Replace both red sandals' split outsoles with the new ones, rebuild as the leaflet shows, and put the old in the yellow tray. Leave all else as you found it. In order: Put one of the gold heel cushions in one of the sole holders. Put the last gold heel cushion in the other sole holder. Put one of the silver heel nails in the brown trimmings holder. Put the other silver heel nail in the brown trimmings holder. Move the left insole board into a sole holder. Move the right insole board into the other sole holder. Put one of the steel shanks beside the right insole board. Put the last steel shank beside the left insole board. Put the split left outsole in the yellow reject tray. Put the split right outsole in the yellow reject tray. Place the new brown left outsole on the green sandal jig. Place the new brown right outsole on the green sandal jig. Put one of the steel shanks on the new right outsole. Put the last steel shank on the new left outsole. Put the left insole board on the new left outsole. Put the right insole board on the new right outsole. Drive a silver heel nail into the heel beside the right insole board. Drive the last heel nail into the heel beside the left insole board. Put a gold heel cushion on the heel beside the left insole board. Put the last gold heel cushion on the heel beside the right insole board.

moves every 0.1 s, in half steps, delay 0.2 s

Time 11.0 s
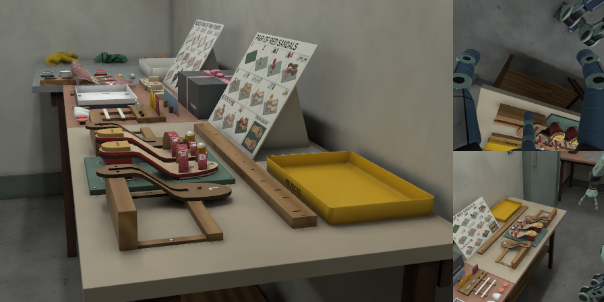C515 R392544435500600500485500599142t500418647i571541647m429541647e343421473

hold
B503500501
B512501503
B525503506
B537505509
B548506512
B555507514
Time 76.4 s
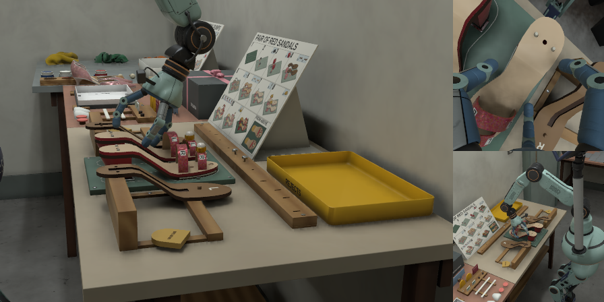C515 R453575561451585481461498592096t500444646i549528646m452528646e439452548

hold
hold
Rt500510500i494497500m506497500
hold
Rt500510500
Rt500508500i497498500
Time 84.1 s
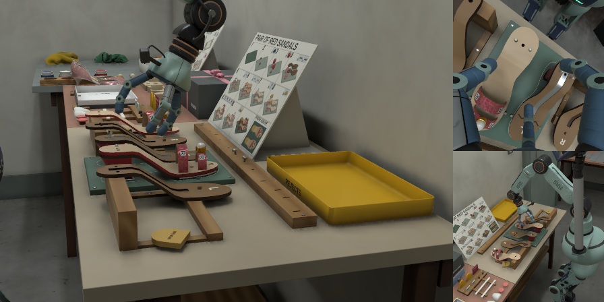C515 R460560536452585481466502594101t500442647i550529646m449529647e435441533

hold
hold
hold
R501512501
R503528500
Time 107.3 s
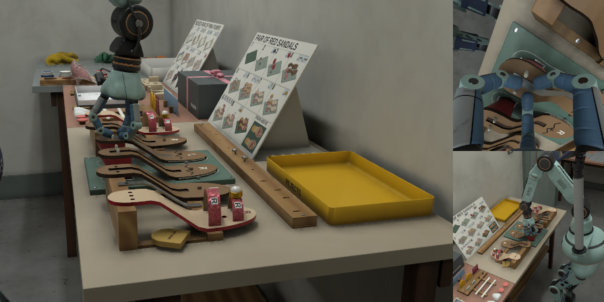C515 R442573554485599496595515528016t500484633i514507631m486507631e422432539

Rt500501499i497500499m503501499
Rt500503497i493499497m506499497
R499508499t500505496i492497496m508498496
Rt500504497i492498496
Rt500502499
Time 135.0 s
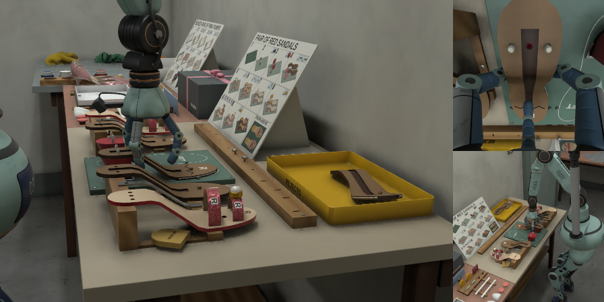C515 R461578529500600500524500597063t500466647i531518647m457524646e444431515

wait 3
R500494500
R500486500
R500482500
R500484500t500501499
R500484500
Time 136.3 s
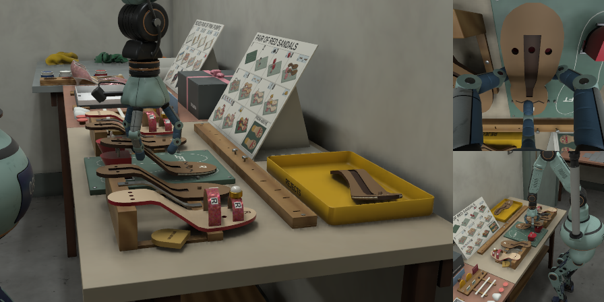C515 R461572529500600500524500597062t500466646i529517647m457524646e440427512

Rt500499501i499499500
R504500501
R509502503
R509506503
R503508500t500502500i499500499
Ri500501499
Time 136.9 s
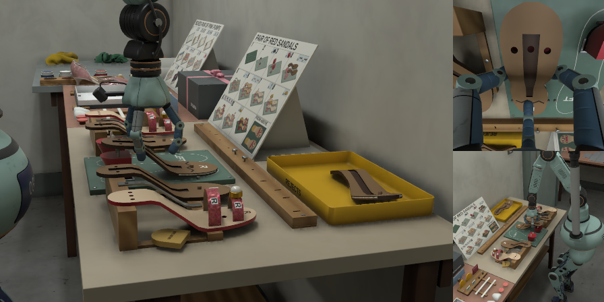C515 R462573529500600500524500597062t500465647i529516647m457524646e441428513

R500502500i500501500
Rt500500499
hold
Rt500488499i510505500m499501500
Rt500484500i511506500
Rt500485500i511506500
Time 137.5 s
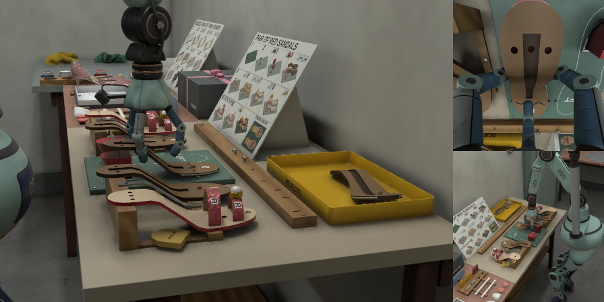C515 R463574529500600500524500597062t500466646i529517647m457524646e441429513

Ri509505500
hold
Ri503502500
hold
hold
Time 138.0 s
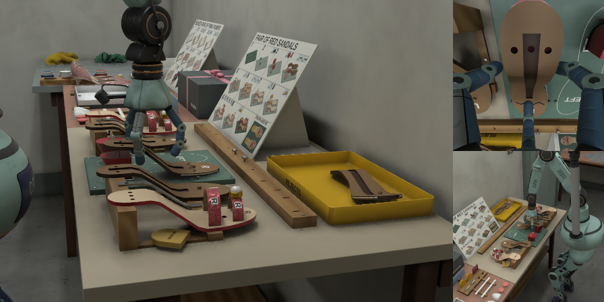C515 R463574529500600500524500597084t500450646i543525647m457525646e441429513

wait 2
R500480500t500496500i504502500m496502500
R500460500499496504500
R500454503493482519500
R503456508490466537500
R506474514490456551500
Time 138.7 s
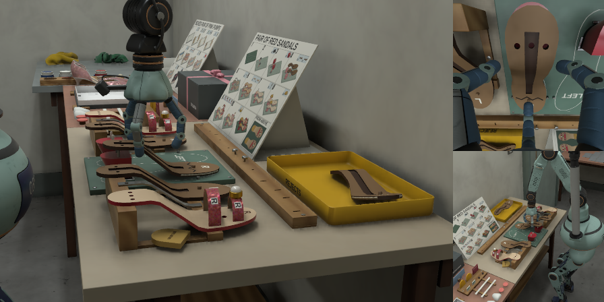C515 R462567529494600498518503598092t500446646i547527647m453527646e437425510

R505494515493452560500
R505512515499454562500
R503524514503458558500
R502536507503472538500
R499542501501488520500
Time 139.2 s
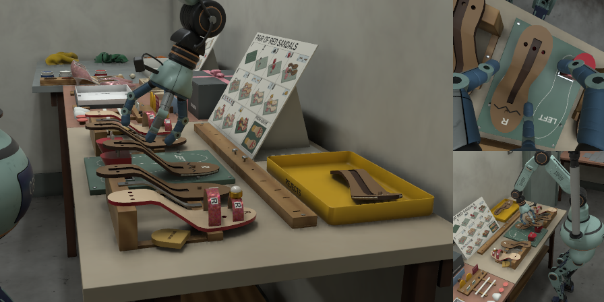C515 R462565533450585482474505596093t500446646i547527647m453527646e453440518

R499526499
R499510499500500500500
hold
hold
R500508500
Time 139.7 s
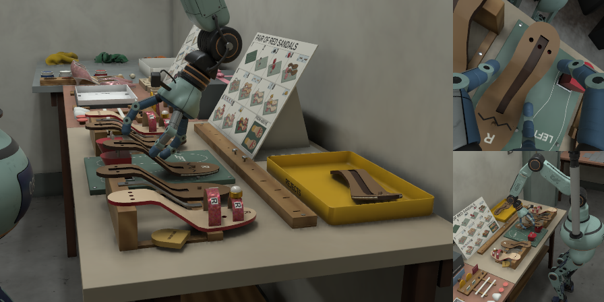C515 R462571533444580479468502595093t500446646i547527647m453527646e458447521

R500514500501500499500
R500518500
R500516500
R500510500
R500504500
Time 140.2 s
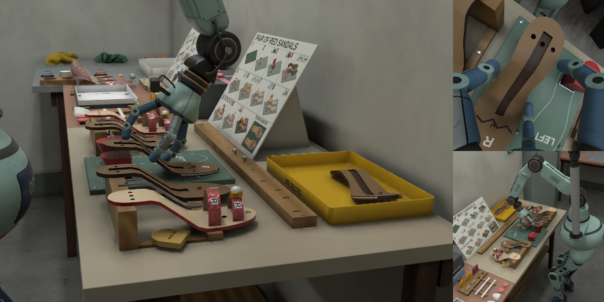C515 R462574533444580480468502595093t500446646i547527647m453527646e459449522

hold
hold
Rt500509500i493496500m506496500
Rm507496500
Rt500509500i493496500
Rt500509500i494496500m507496500
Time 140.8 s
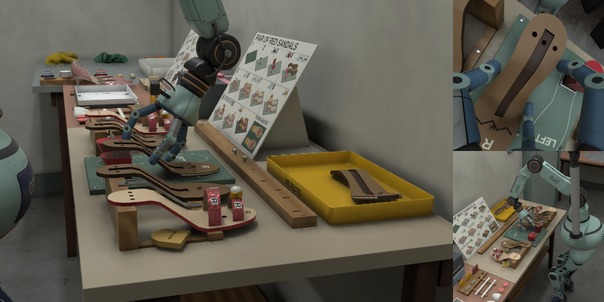C515 R462575533444581480468502595083t500451647i543525647m456525646e459450522

Rt500509499i494496499m506495499
hold
Rt500507499i497495499m502496499
Ri499496500m499497500
Ri501496500m498497500
hold
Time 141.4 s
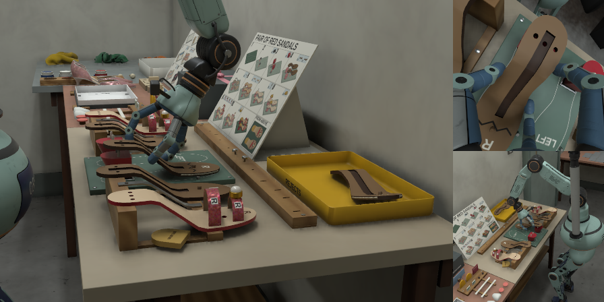C515 R462575533444580480468502595076t500455647i540524646m460524646e459450522

hold
R504482501499502499500
R514468500497506494500
R549474497492524485500
R583492493487544476500
R603498493485556472500
R606500493486558471500
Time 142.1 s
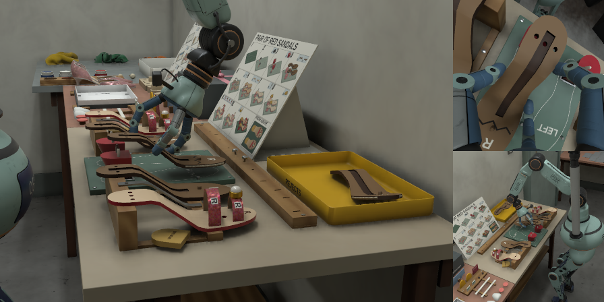C515 R469570533448584483481508598076t500455647i540523646m460523646e459447518

R609500493488560469500
R607500494491560472500
R607500494494562475500
R607500494497562477500
R606500493498562479500
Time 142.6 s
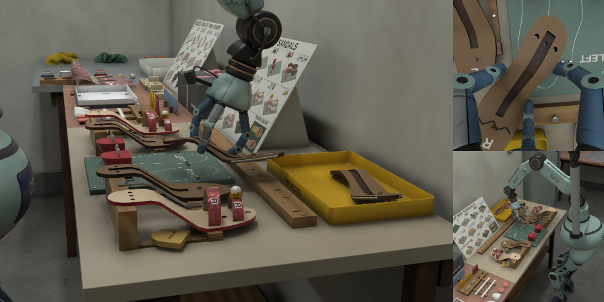C515 R499571531466594497538517591075t500456647i540523646m460523646e464450511

R603502493502564480500
R603502493504564482500
R606502493507564484500
R605500494510564487500
R599502494511560488500
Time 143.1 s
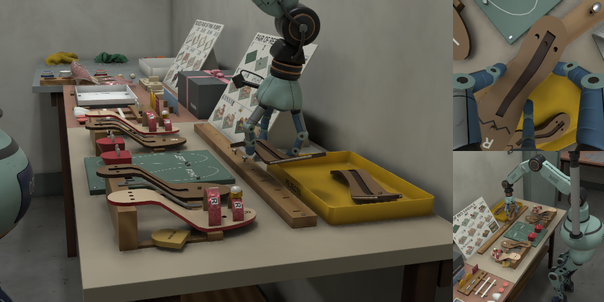C515 R528571530485598512585506553075t500456646i540523646m460523646e471458505

R573508495508544491500
R542514499505526494500
R518512501504512496500
R506504500
hold
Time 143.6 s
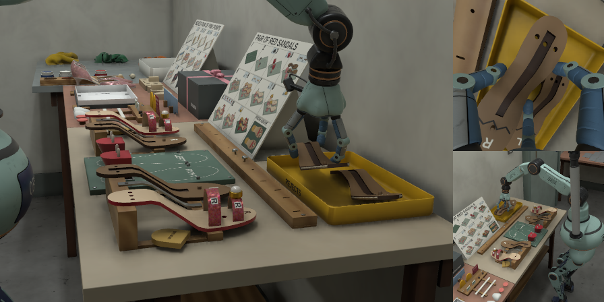C515 R548573529499597522599497514075t500456646i540523646m460523646e476466502

R499500501499500499500
hold
hold
R500512500
R500524500
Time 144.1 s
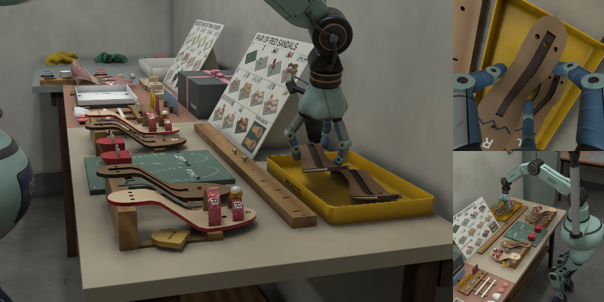C515 R548573529501597522599496514075t500456646i540523646m460523646e476465502

R500534500497500500500
R500538500
R500534500
R500522500
R500510500
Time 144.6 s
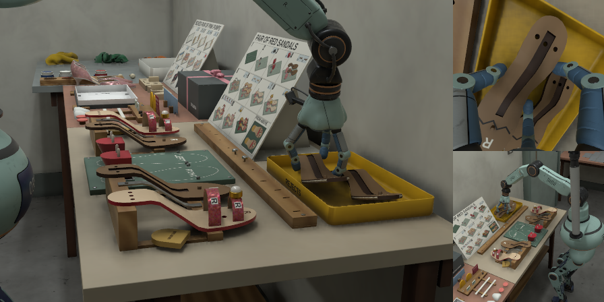C515 R548581529500598521599497514075t500456646i540523646m460523646e478471503

hold
R500500500499500501500
hold
hold
Rt500490500i507504500m493504500
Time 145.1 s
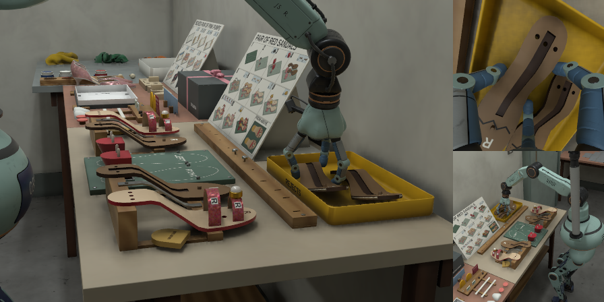C515 R548583529500598521599497514075t500456646i540523646m460523646e478472503

hold
Rt500491500
Rt500490500i507504500m494504500
Rt500493500i505503500m497502500
Rt500496500i503502500m497502500
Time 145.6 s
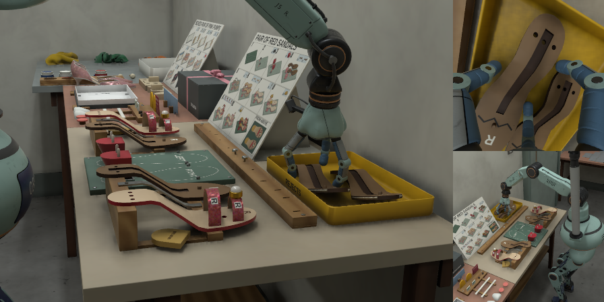C515 R548583529500598521599497514091t500447647i547526646m454526646e478472503

hold
Rm498501500
hold
Rm499501501
Rm499500501
Rm500499501
Rm501499500
R500500500m501498500
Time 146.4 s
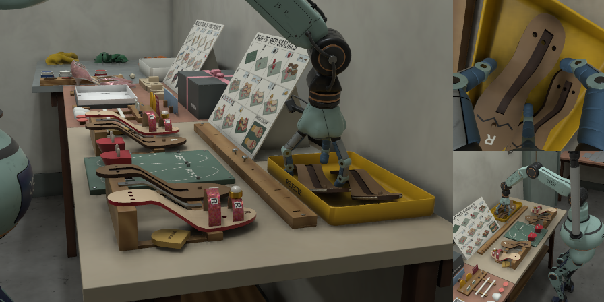C515 R548583529500598520599497514099t500442647i550529647m451528647e478472503

R500486500m502498499
R500468500m501499499
R491454497500496500500
R481446493499488501500m499502500
R453460486494468503500
R421480475490446505500
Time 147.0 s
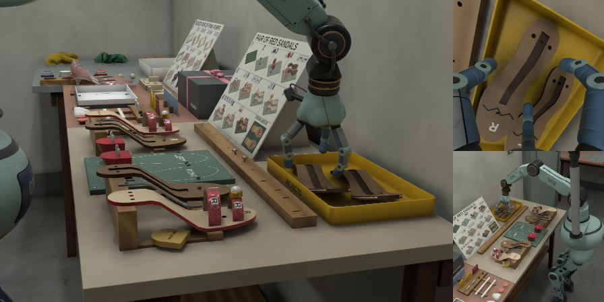C515 R546574529499598520598497518098t500442647i550529647m452527646e475465503

R404490470489436509500
R403492469492436512500
R403492469493434513500
R400492469495434514500
R402492470498436517500
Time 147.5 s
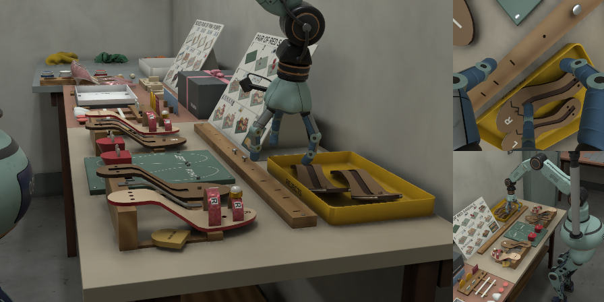C515 R522570520484598508574506567099t500441647i550529647m452528646e468451502

R402492470499436518500
R402492470503434520500
R402492470505436521500
R401492467505438524500
R401492467506438525500
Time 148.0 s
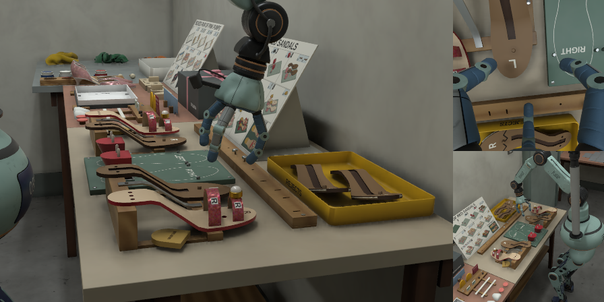C515 R494568512468595495521512597099t500441647i550529647m452528646e460442502

R403494469511438527500
R409494472513444526500
R426494477509456522500
R450496486506470517500
R474498492505484510500
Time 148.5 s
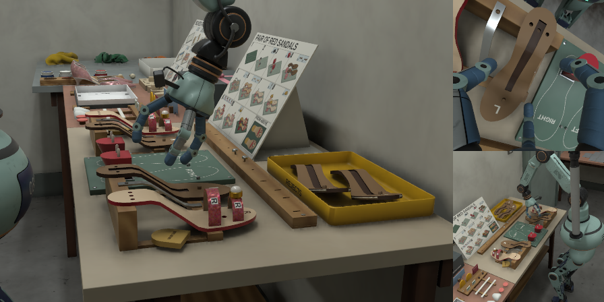C515 R469566503454587483468501595099t500441647i550529647m452528646e455437503

R491500497
hold
hold
R500510500
R500524500
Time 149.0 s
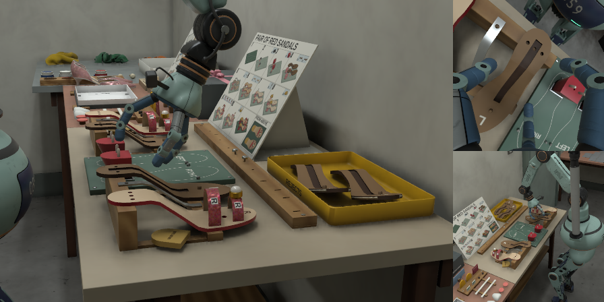C515 R466565502451585482461498592099t500441647i550529647m452528646e455436503

R500538500
R500548500
R499542499
R499530499
R500514500
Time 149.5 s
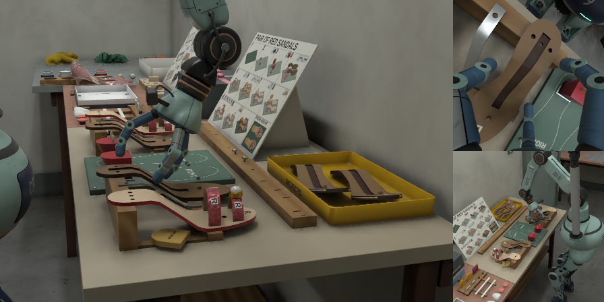C515 R466574502451585481461498592099t500441647i550529647m452528646e460442504

hold
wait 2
Rt500510500i493496500m507496500
hold
Rt500510500i493496500
Rt500509500i493497500m505497500
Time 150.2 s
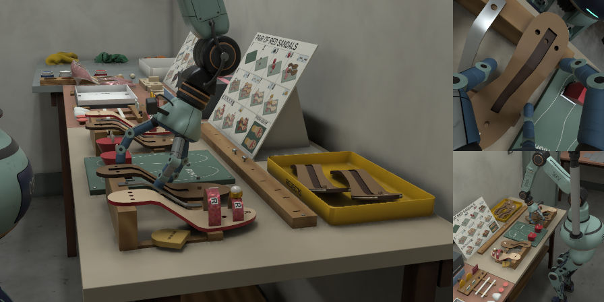C515 R466577502451585482461498592092t500446647i548527647m455526646e462444505

Rt500508500i493497500m505497500
Rt500509500i494497500
Rt500510498i494495499m504496500
Rt500511498i495494499
Rt500511498
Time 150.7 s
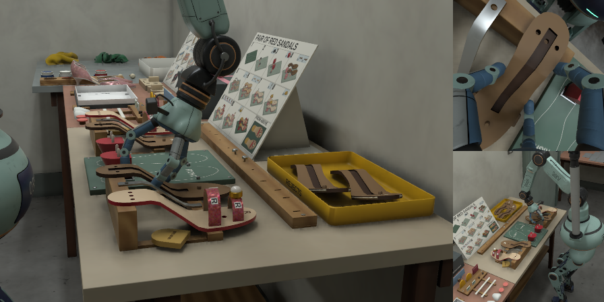C515 R466577502451585482461498592077t500455647i540524647m460524646e462444505

Ri497495500
hold
Rt500510498i498495500
R500498500
R500486500
R502474504
